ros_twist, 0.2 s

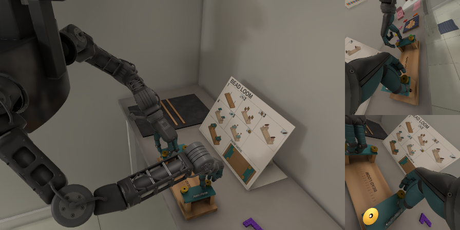R 614 -61 96, 0 0 -100, 49 87 0, 36, tips 15 21 124, 24 72 126, 6 73 125, -10 40 66. L 441 72 98, -1 0 -100, -87 49 1, 36, tips 15 -21 124, 24 -72 126, 6 -72 125, -10 -40 66. Base. Camera 586 -791 866, -11 82 -56, 99 14 0

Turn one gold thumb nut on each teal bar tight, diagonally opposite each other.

right_twist: {linear: {x: 0.002, y: -0.002, z: 0.001}, angular: {x: -0.03, y: 0.00, z: 1.76}}
right_gripper: {position: 0.036}
right_thumb: {thumb_x: 0.000, thumb_y: 0.000, thumb_z: 0.000}
right_index: {index_x: 0.000, index_y: 0.000, index_z: 0.000}
right_middle: {middle_x: 0.000, middle_y: 0.000, middle_z: 0.000}
right_ring: {ring_x: 0.000, ring_y: 0.000, ring_z: 0.000}
left_twist: {linear: {x: 0.000, y: 0.003, z: 0.001}, angular: {x: 0.02, y: -0.03, z: 1.77}}
left_gripper: {position: 0.036}
left_thumb: {thumb_x: 0.000, thumb_y: 0.000, thumb_z: 0.000}
left_index: {index_x: 0.000, index_y: 0.000, index_z: 0.000}
left_middle: {middle_x: 0.000, middle_y: 0.000, middle_z: 0.000}
left_ring: {ring_x: 0.000, ring_y: 0.000, ring_z: 0.000}
cmd_vel: {linear: {x: 0.000, y: 0.000}, angular: {z: 0.00}}
